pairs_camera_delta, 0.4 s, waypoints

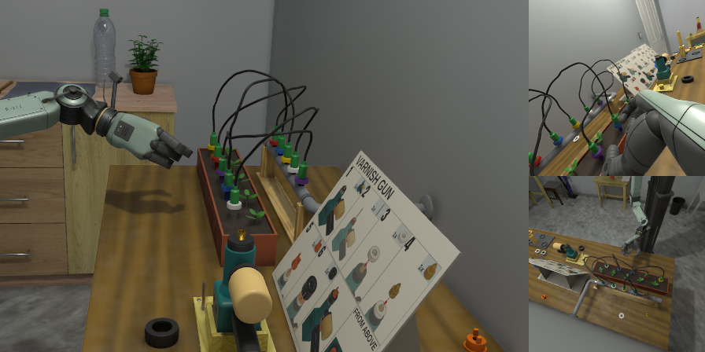R -178 -58 1357, 73 34 59, 52 30 -80, 29, tips 21 23 131, 22 90 132, 8 53 89, -13 48 79. Base. Camera 564, 7 -94 -33

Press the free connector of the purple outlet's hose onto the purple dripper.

position x=-3 y=+1 z=-2 rotation rx=+0.0 ry=+0.0 rz=-0.1 grip=+4 thumb thumb_x=-1 thumb_y=-3 thumb_z=+3 index index_x=-1 index_y=+2 index_z=+3 middle middle_x=-1 middle_y=+0 middle_z=+0 ring ring_x=+0 ring_y=+0 ring_z=+0 | base forward=+0 left=+0 turn_left=+0.0
